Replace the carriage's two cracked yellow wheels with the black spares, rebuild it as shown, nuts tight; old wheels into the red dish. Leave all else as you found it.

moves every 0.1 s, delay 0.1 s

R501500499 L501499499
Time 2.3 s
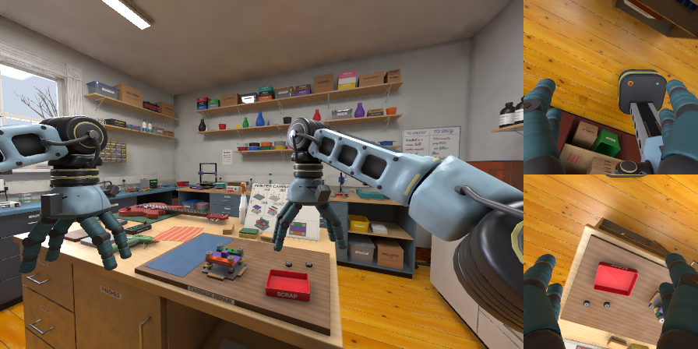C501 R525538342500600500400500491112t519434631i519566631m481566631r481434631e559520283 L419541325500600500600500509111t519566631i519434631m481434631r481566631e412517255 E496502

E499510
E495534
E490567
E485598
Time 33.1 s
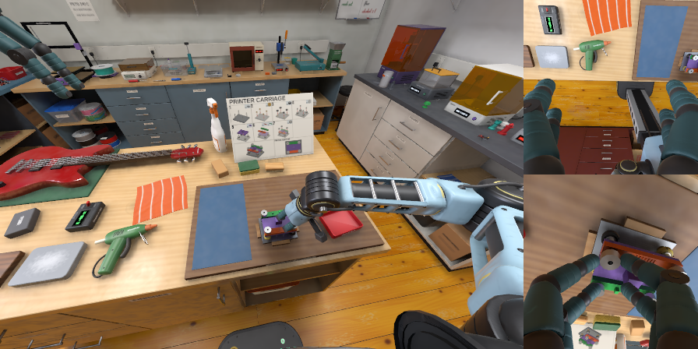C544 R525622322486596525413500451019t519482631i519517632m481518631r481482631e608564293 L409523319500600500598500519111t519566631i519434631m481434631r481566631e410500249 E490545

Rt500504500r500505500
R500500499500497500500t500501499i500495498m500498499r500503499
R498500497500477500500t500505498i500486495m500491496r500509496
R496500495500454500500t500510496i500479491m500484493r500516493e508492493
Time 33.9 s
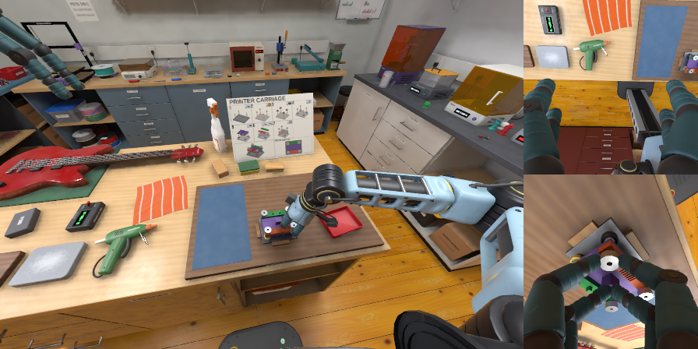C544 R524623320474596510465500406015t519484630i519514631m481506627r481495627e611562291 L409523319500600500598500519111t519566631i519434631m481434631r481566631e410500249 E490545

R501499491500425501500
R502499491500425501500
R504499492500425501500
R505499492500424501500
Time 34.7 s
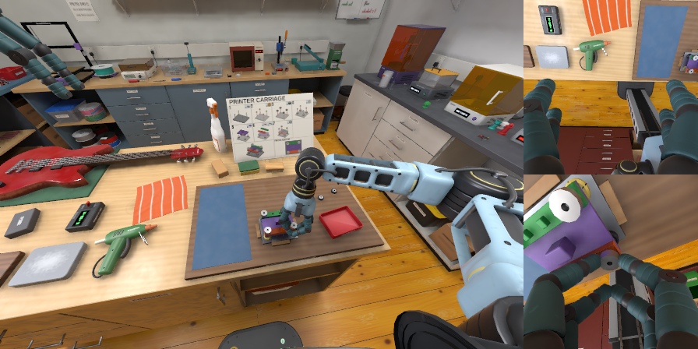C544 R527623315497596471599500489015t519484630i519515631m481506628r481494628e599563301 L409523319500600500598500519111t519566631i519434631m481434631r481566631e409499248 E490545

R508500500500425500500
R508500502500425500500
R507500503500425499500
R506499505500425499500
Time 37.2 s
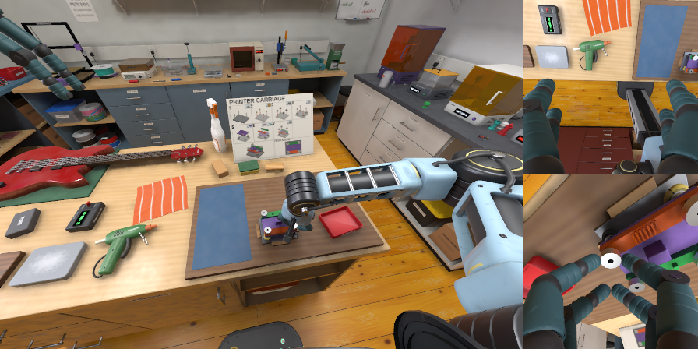C544 R529622322516596524417500555024t519480631i519520632m481511628r481489628e596555304 L409523319500600500598500519111t519566631i519434631m481434631r481566631e409500249 E490545

R505499492500572499500t500498500i500503499m500510502r500490502
R504499491500573499500i500501500m500507502r500493502
R502499491500573499500
R501499491500574500500m500503501r500497501
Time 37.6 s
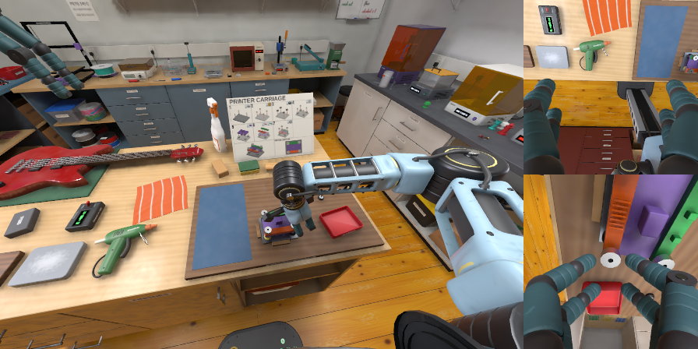C544 R531621320528596507474500596029t519477631i519523631m481520631r481480631e591556306 L409523319500600500598500519111t519566631i519434631m481434631r481566631e410499249 E490545

R499499491501574500500
R498500491501574500500
R496500492500574499500
R495500493500573499500e512504493
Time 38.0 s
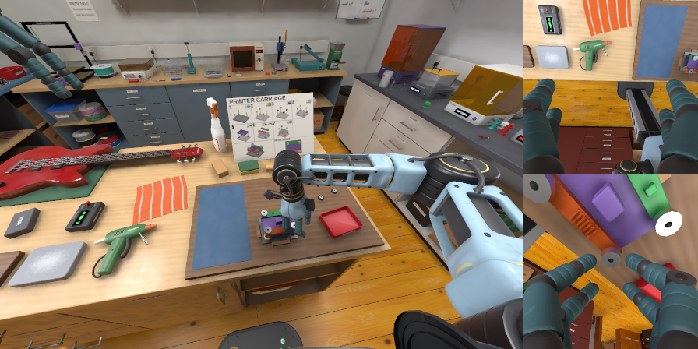C544 R530621316523596482563500578029t519478631i519523631m481522631r481478631e591560306 L409523319500600500598500519111t519566631i519434631m481434631r481566631e410499249 E490545

R494499495500573500500
R493499496500574500500
R492500498500574500500
R492500500500574500500
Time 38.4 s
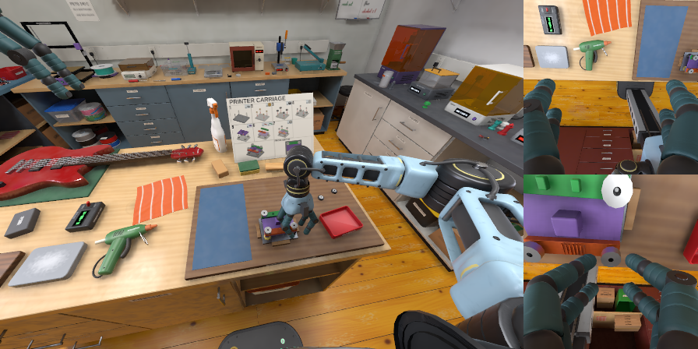C544 R527621315502596471600500506029t519478631i519523631m481522631r481478631e597562302 L409523319500600500598500519111t519566631i519434631m481434631r481566631e410500248 E490545

R493500501500574500500
R494499503500574501500
R494499504500574501500e523495481
R495499505500574501500e520495482
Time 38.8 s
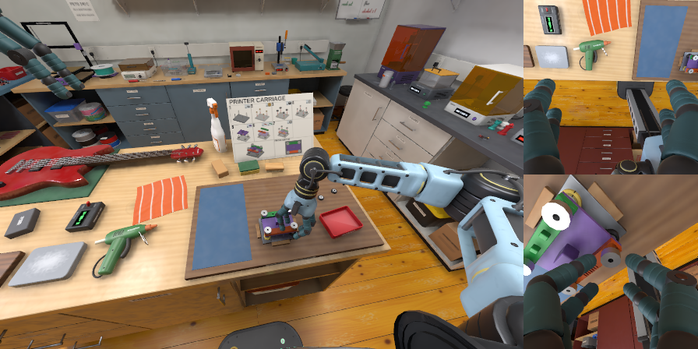C544 R525622316482596478578500437029t519478631i519523631m481522631r481478631e603562298 L409523319500600500598500519111t519566631i519434631m481434631r481566631e409500249 E490545

R497499506500574501500
R498499507500573501500
R500499507500573501500
R501499507500574501500
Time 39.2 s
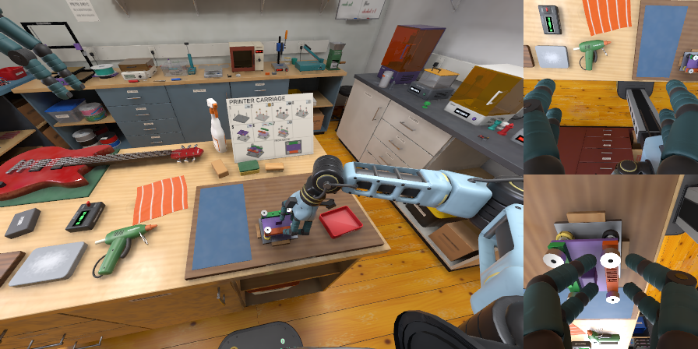C544 R523622319472596502495501400029t519478631i519523631m481522631r481478631e610561291 L409523319500600500598500519111t519566631i519434631m481434631r481566631e409500249 E490545

R503500506500574501500
R504502506500574501500e493505507
R504502504500562501500e490503510
R502501502501540501500e492503508
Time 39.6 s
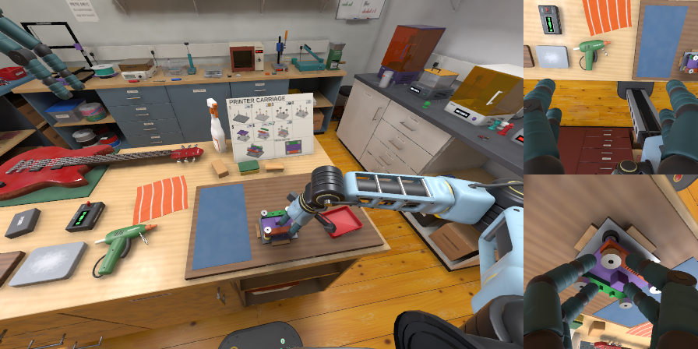C544 R525622321480596520430500428029t519478631i519523631m481522631r481478631e610562292 L409523319500600500598500519111t519566631i519434631m481434631r481566631e409500249 E490545

hold
hold
hold
hold
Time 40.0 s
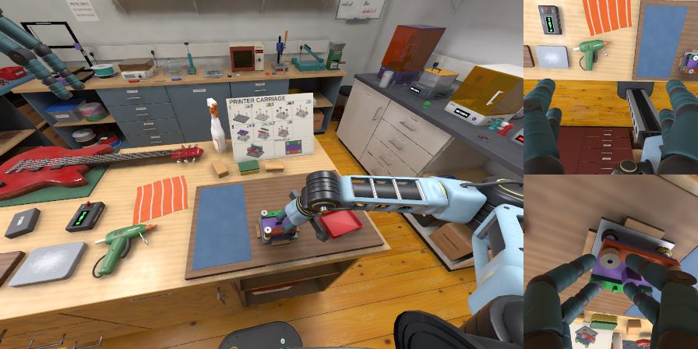C544 R525622322485596525415500448029t519478631i519523631m481522631r481478631e608563293 L409523319500600500598500519111t519566631i519434631m481434631r481566631e410500249 E490545

hold
R501501499499502500500t500505501i500495500m500495500r500505500
R501501499499504500500t500509501
R501501499t500505500i500495500m500495500r500505500
Rt500503500i500495500m500495500r500505500
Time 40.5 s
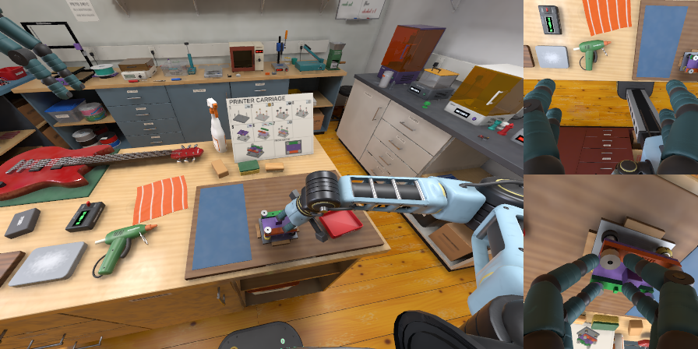C544 R525622322485596525413500450020t519483632i519519631m481519631r481482631e608563293 L409523319500600500598500519111t519566631i519434631m481434631r481566631e409500249 E490545

Rt500500499i500495500m500495500r500505500
R500500499500496500500t500505498i500495498m500495498r500505498
R498500497500476500500t500511496i500488495m500489495r500511495
R497500496500454500500t500516494i500481491m500483492r500517492
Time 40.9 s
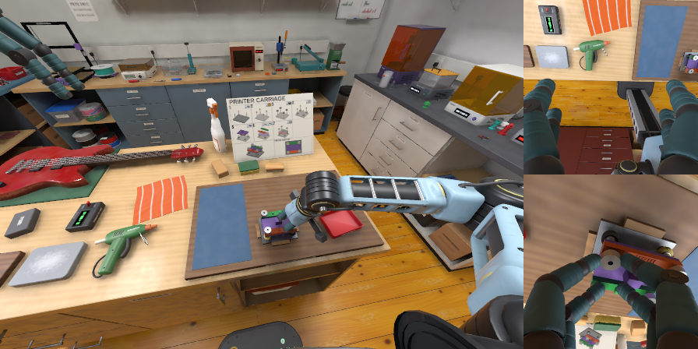C544 R525623322485596524414500449017t519484631i519517631m481513630r481487630e609563293 L409523319500600500598500519111t519566631i519434631m481434631r481566631e410500249 E490545

R496500493500437500500i500480491m500485493r500515493
R496500492500429500500t500515494i500479491
R497499491500426501500e500495501
R499499490500425501500e495496506
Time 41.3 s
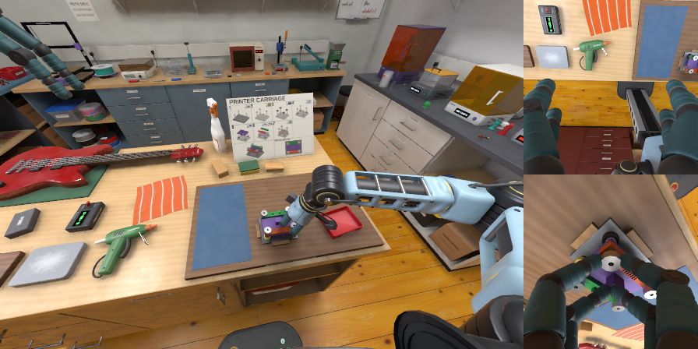C544 R524623320474596509466500406015t519485631i519516631m481506627r481494627e611562291 L409523319500600500598500519111t519566631i519434631m481434631r481566631e409500248 E490545

R501499490500425501500e491499510
R503500490500425501500e485500515
R504499491499425501500
R506499492499425501500
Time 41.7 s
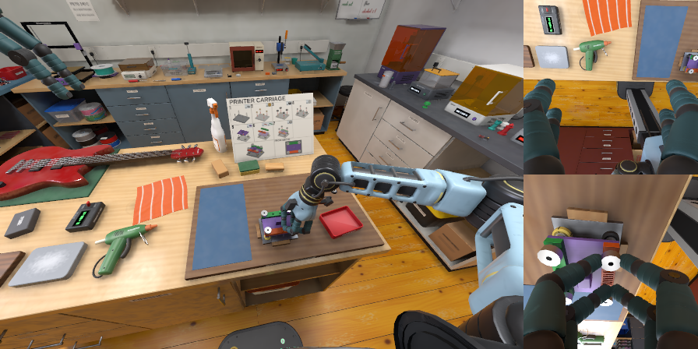C544 R524623317475596486548500412015t519485631i519516631m481506627r481494627e607561295 L409523319500600500598500519111t519566631i519434631m481434631r481566631e410500248 E490545

R507499493499425501500
R508500495500425501500
R509500497500425501500
R509499498500425500500
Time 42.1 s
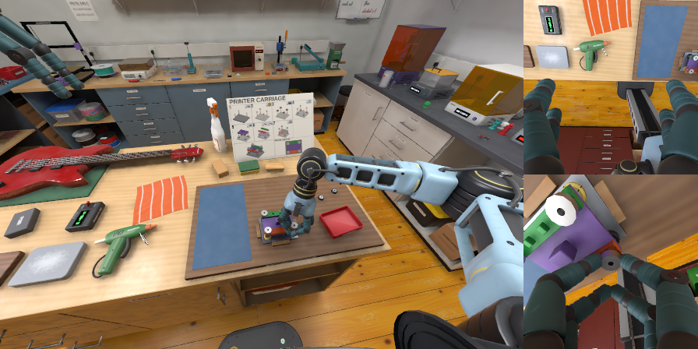C544 R526623315491596472595500468015t519485631i519516631m481506627r481494627e601562299 L409523319500600500598500519111t519566631i519434631m481434631r481566631e410499248 E490545

R509499500500425500500e476495516
R509500502500425500500e478492514
R508500504500425500500e482493511
R507500505500425499500e487494508
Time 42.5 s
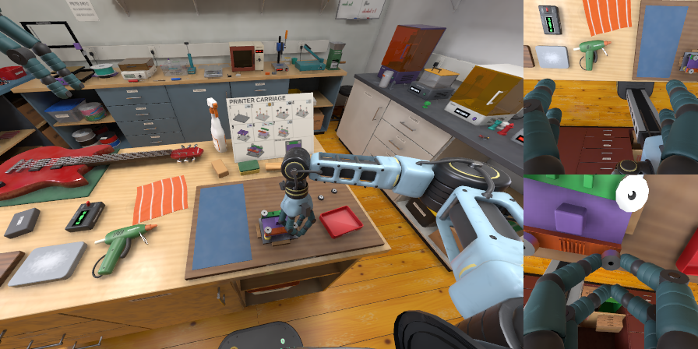C544 R529622315515596475586500551015t519485631i519516631m481506627r481494627e594561305 L409523319500600500598500519111t519566631i519434631m481434631r481566631e410499248 E490545

R505499506500425499500e490494506
R503500507499425499500e494492504
R502500508499425500500
R500500508499425500500
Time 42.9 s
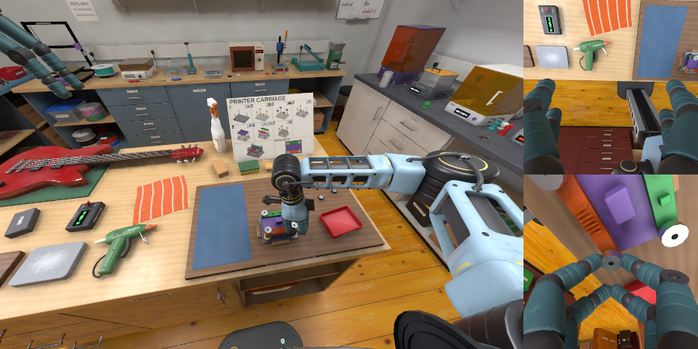C544 R531623318529596498508500600015t519485631i519516631m481506627r481494627e590558307 L409523319500600500598500519111t519566631i519434631m481434631r481566631e410499249 E490545

R498500507500425500500
R496499506500425500500
R495500505500425500500
R494500504500429500500
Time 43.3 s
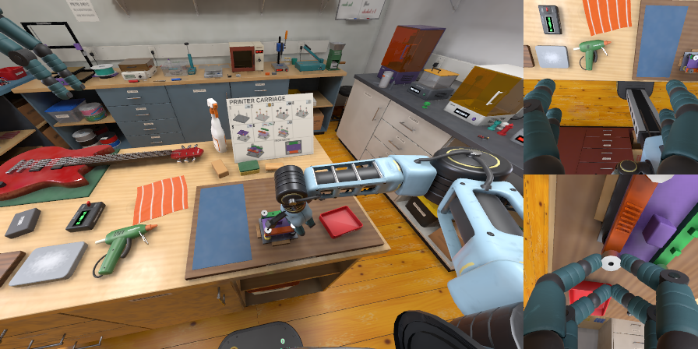C544 R530623321521596520430500572015t519485631i519516631m481506627r481494627e595555305 L409523319500600500598500519111t519566631i519434631m481434631r481566631e410500249 E490545

R495499502500449500500
hold
R499499500500489500500
hold
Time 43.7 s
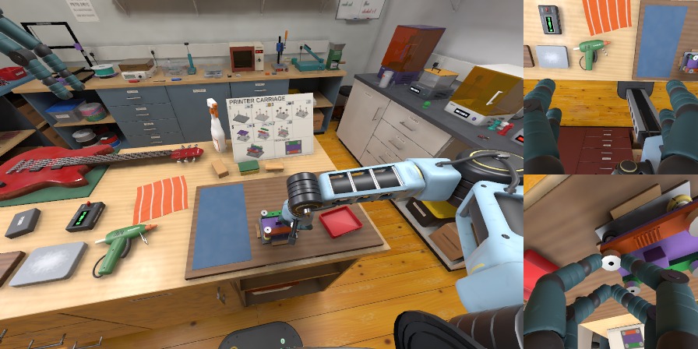C544 R528623323507596528403500525015t519485631i519516631m481506627r481494627e599554302 L409523319500600500598500519111t519566631i519434631m481434631r481566631e409500249 E490545

hold
R500500499
R500499499501501500500t500507498i500489496m500495498r500505498
R501499499500503500500t500499500i500499500m500499500r500499500
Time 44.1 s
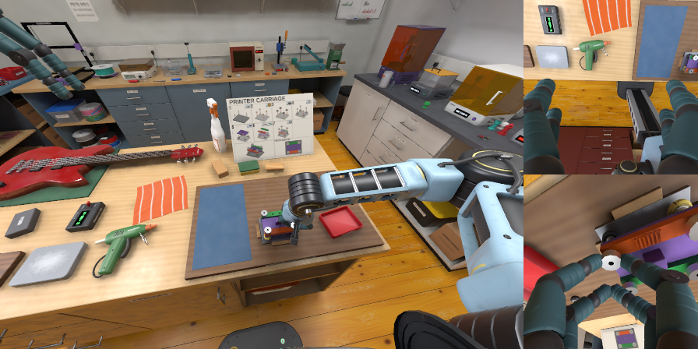C544 R528623323507596528403500524015t519485631i519516631m481506627r481494627e599554302 L409523319500600500598500519111t519566631i519434631m481434631r481566631e409500249 E490545

R502498498500516500500t500498500i500502500m500502500r500498500
R504496497500538500500t500496500i500504500m500504500r500496500
R505496496500557500500t500494500i500506500m500510501r500491501e479501513
R506497494500567499500m500511503r500489503e478504513
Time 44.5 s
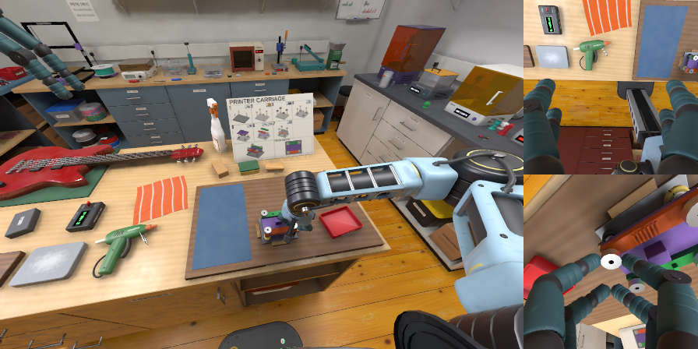C544 R529622322513596525412500547022t519482631i519519631m481509628r481491628e598555303 L409523319500600500598500519111t519566631i519434631m481434631r481566631e409500249 E490545

R505498493500572499500i500502500m500510503r500490503e480507511
R504499491500573499500m500507502r500493502e484509508
R502499491501574499500m500505501r500495501e490509505
R501500490501574499500e495509502
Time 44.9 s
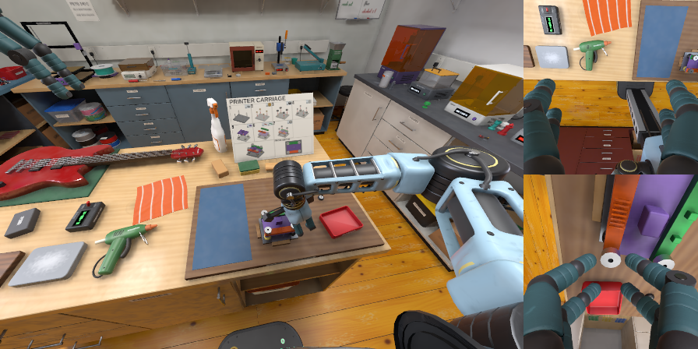C544 R531621320528596507473501596029t519477631i519523631m481520631r481480631e592556306 L409523319500600500598500519111t519566631i519434631m481434631r481566631e410500249 E490545

R499500491500573499500e499508500
R498500491500573499500
R496500492500574499500
R495499493501574500500
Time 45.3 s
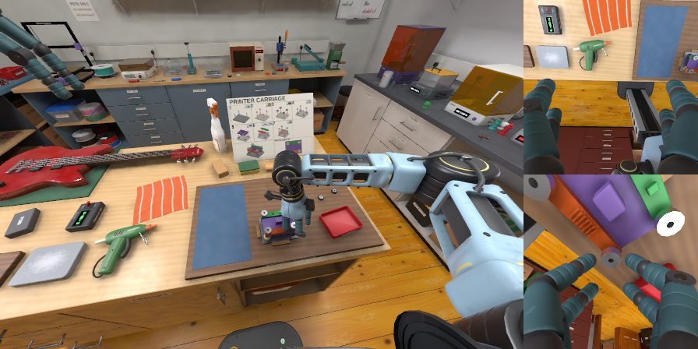C544 R531621316523596481562500578029t519477631i519523631m481522631r481478631e591560306 L409523319500600500598500519111t519566631i519434631m481434631r481566631e410499248 E490545

R494499494500574500500
R493499496500574500500
R492500498500574500500
R492500500500574500500e523500484
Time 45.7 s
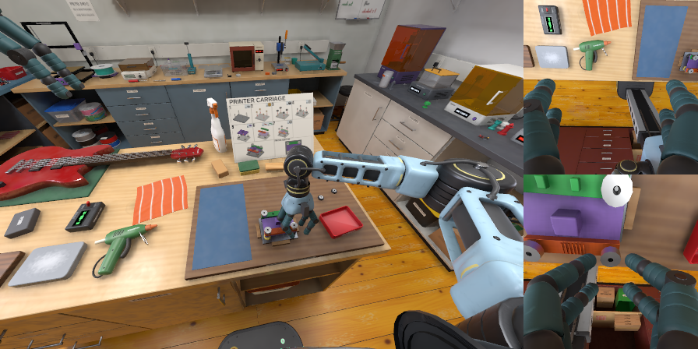C544 R528621315505596471599500516029t519477631i519523631m481522631r481478631e596561303 L409523319500600500598500519111t519566631i519434631m481434631r481566631e410499248 E490545

R493499502500573500500e523498483
R493499503500574500500e523496482
R494499504500574500500
R495500505500574500500
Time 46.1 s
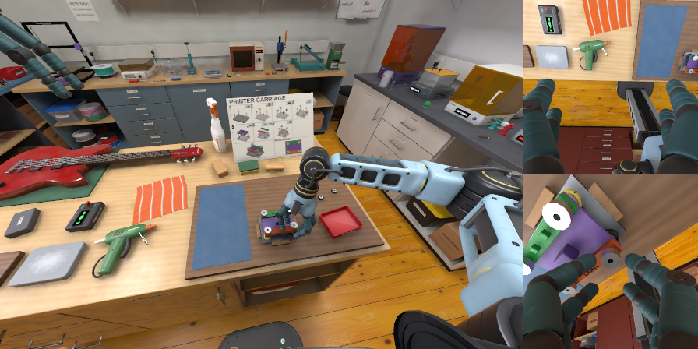C544 R525621316480596480571500430029t519477631i519523631m481522631r481478631e605561296 L409523319500600500598500519111t519566631i519434631m481434631r481566631e409499249 E490545

R497499506500574501500
R498499507500574501500
R500499507500574501500
R501499507500574501500
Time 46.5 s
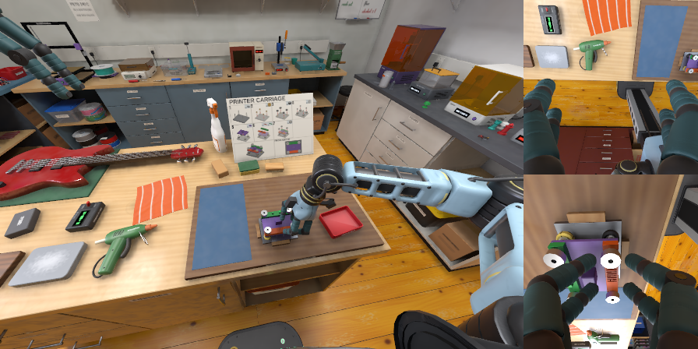C544 R524622319472596502495500400029t519477631i519523631m481522631r481478631e610561292 L409523319500600500598500519111t519566631i519434631m481434631r481566631e409500249 E490545

R502500506500574501500
R504502506500574501500e493504507
R504503504501561501500e489503510
R503501502501539500500e492502508
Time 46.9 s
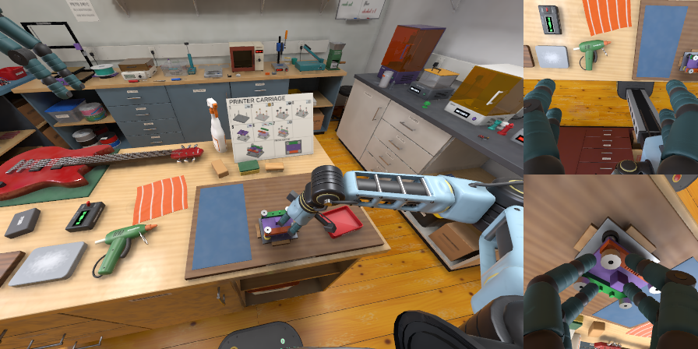C544 R525622322481596521425500434029t519477631i519523631m481522631r481478631e609562293 L409523319500600500598500519111t519566631i519434631m481434631r481566631e409500249 E490545

hold
R501500499500507500500
R500500499
hold
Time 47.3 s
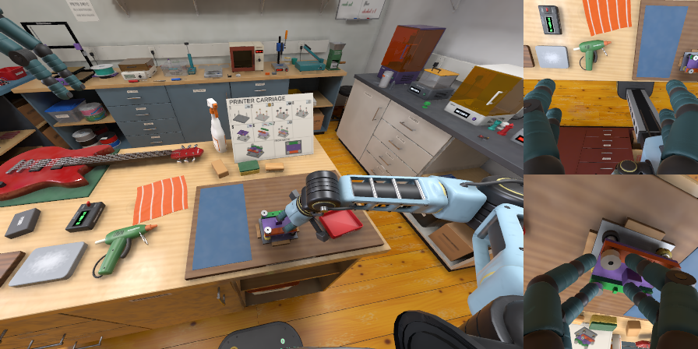C544 R525623322485596525415500448029t519477631i519523631m481522631r481478631e608563293 L409523319500600500598500519111t519566631i519434631m481434631r481566631e409500249 E490545

hold
R500499499500502500500t500505500i500494500m500495500r500505500
R500499499501503500500
Rt500505500i500494500r500505500
Rt500505500i500494500m500495500r500505500
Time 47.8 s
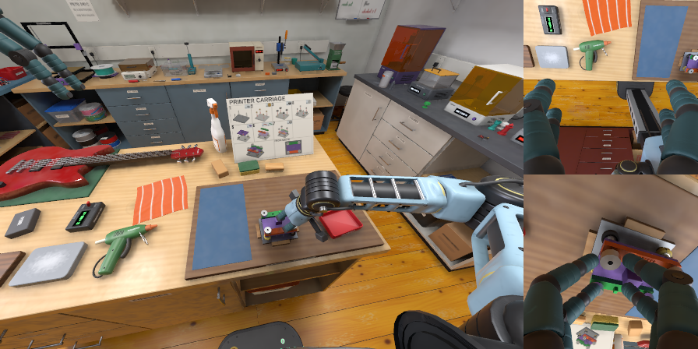C544 R525622322486596525414500449022t519481631i519519631m481519631r481481631e608563294 L409523319500600500598500519111t519566631i519434631m481434631r481566631e409500249 E490545

R501499499500501500500t500501500r500505500
R500500499500497500500t500503499i500494498m500496499r500504499
R498500498500478500500t500508496i500487494m500490495r500510495
R497500496500455500500t500514494i500480490m500483492r500516492
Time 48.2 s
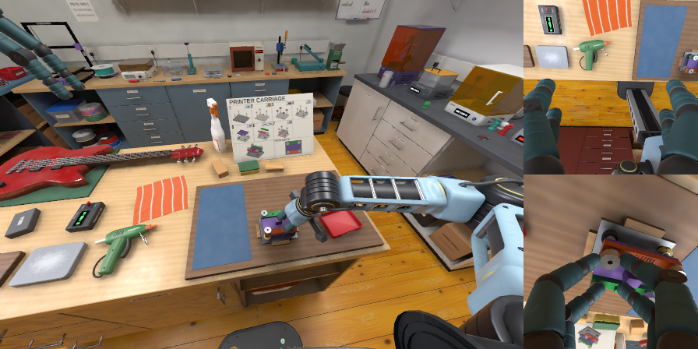C544 R525622322486596526414500450017t519483631i519516632m481514631r481486631e608563294 L409523319500600500598500519111t519566631i519434631m481434631r481566631e409500249 E490545

R496500494500439500500i500479490m500485492r500515492
R497499493500431501500t500514494i500479490m500490495r500510495
R498499492500429501500t500514495m500491496
R499499491500428501500e496496505
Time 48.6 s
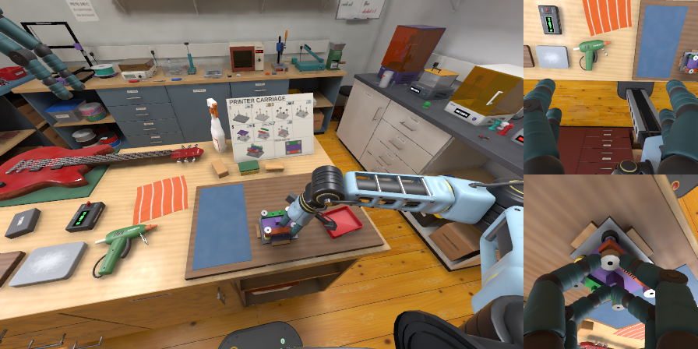C544 R524623320473596510465500406015t519484630i519515631m481506627r481494627e611562291 L409523319500600500598500519111t519566631i519434631m481434631r481566631e409500249 E490545

R501499491500427501500e491498510
R502499491500427500500e486498515
R504499492500427500500
R505499493500427501500
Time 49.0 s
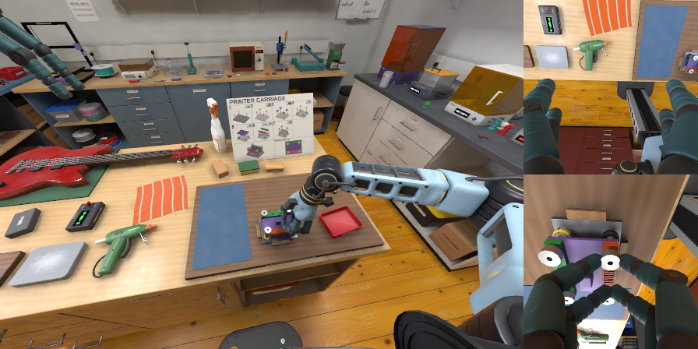C544 R524622317474596487544500410015t519484630i519515631m481506627r481494627e607561295 L409523319500600500598500519111t519566631i519434631m481434631r481566631e410500249 E490545

R506499494500427501500
R507499495500427501500
R508499497500427500500
R508499498500428500500e475498518
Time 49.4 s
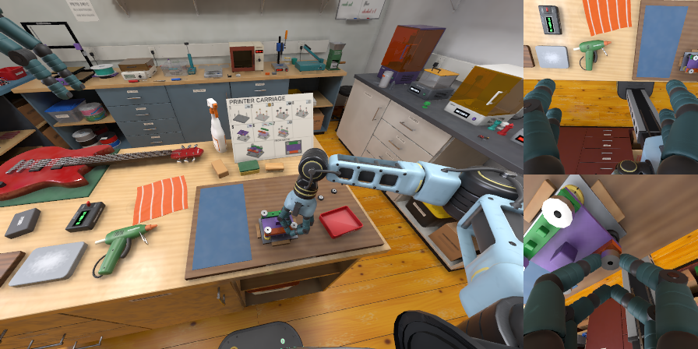C544 R526622315492596472596500472015t519484630i519515631m481506627r481494627e600562301 L409523319500600500598500519111t519566631i519434631m481434631r481566631e409500249 E490545

R508499500500428500500e475494517
R508499501500428500500
R507499503500427500500
R506499504500427500500
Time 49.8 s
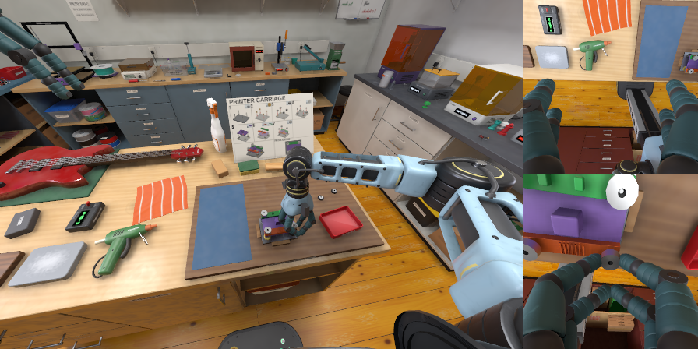C544 R529622315514596475586500551015t519485630i519515631m481506627r481494627e593560305 L409523319500600500598500519111t519566631i519434631m481434631r481566631e410499248 E490545

R505499505501427500500
R503499506501427500500
R502499507501428499500
R500498507500428499500
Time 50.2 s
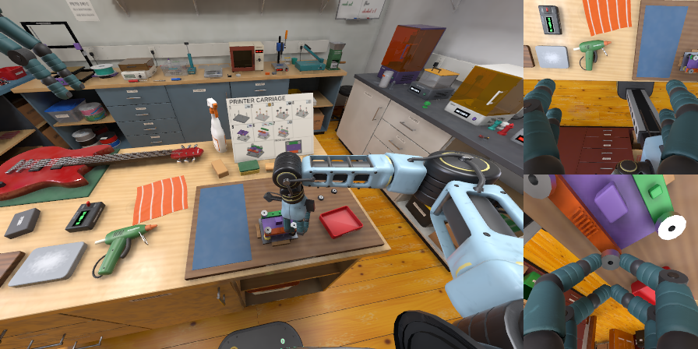C544 R531622317527596491531500595015t519485630i519515631m481506627r481494627e590559306 L409523319500600500598500519111t519566631i519434631m481434631r481566631e410499248 E490545

R498498507500428499500
R497498506500427500500e510487495
R496497506500427500500e515487492
R495496504500431500500
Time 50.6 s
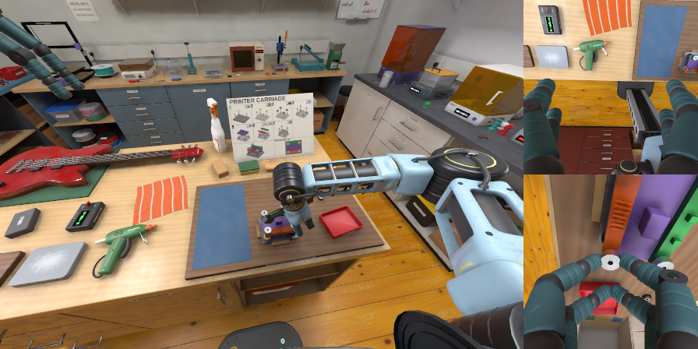C544 R531622321525596514451500587015t519485630i519515631m481506627r481494627e592556306 L409523319500600500598500519111t519566631i519434631m481434631r481566631e410500249 E490545

R496493502500451499500
R497489501500475500500
R493485501500501500500
R487484501500521500500
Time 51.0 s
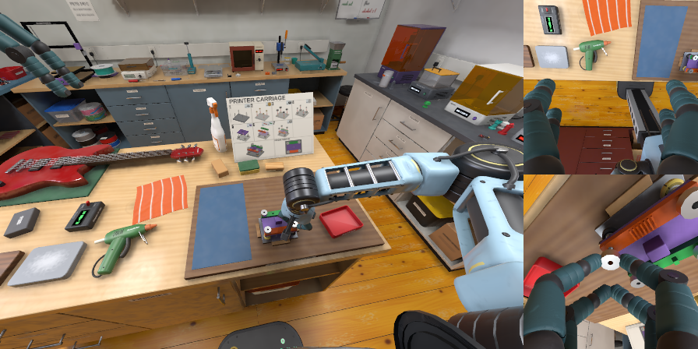C544 R529619322513596526410500543015t519485630i519515631m481506627r481494627e597552303 L409522319500600500598500519111t519566631i519434631m481434631r481566631e410499249 E490545

R474487502500540500500
R462490503500554500500
R452495503500563500500
R446497503500568500500
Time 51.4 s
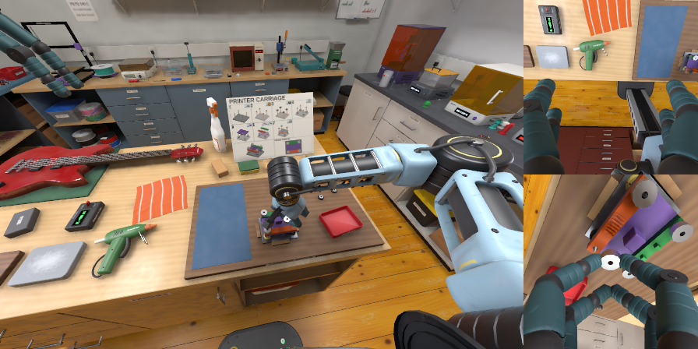C544 R522615323521596520431500572015t519485630i519515631m481506627r481494627e586552309 L409523319500600500598500519111t519566631i519434631m481434631r481566631e410499249 E490545

R442499502501571500500e430502513
R441500502501572500500e432500507
R440503502501572500500
R441508502501572501500
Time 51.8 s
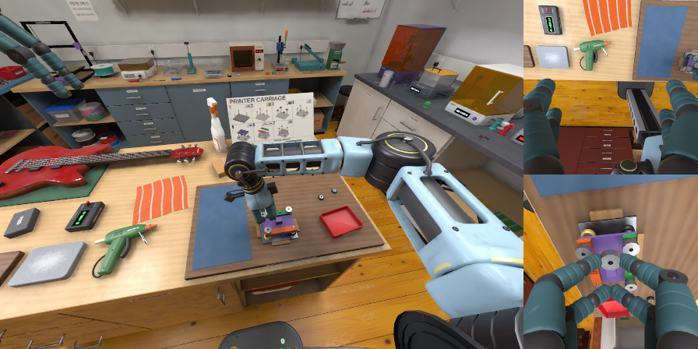C544 R502615324530595496513501599015t519485630i519515631m481506627r481494627e558554313 L409523319500600500598500519111t519566631i519434631m481434631r481566631e410499248 E490545

R448522501501572501500
R459537501501571501500
R472545500501566501500
R483546500502558501500
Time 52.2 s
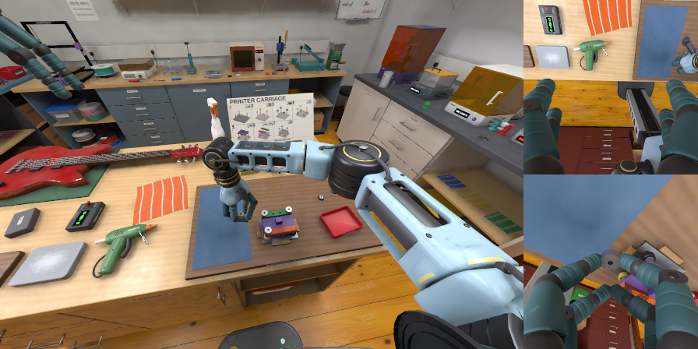C544 R485623323518595476581500559015t519485630i519515631m481506627r481494627e547562311 L409523319500600500598500519111t519566631i519434631m481434631r481566631e410499248 E490545

R492537499501540501500
R498526499501522501500
R501515499
hold
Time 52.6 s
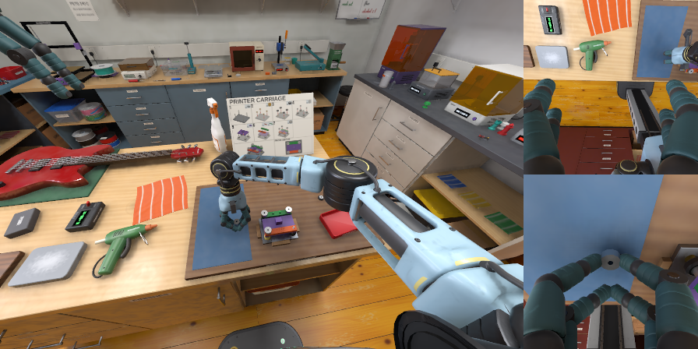C544 R481634323507595471598500521015t519485630i519515631m481506627r481494627e547567311 L409523319500600500598500519111t519566631i519434631m481434631r481566631e410499248 E490545

hold
hold
hold
R501499500t500507498i500489496m500495498r500505498
